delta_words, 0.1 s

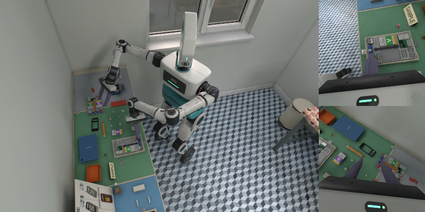R -364 1140 963, -38 87 -33, -66 0 75, 70. L -92 1256 746, 14 86 -50, -96 0 -27, 0. Base. Camera 2122, 4 77 63, 100 -5 0

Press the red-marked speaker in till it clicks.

R right 0 L down 1 open 1 B500500500
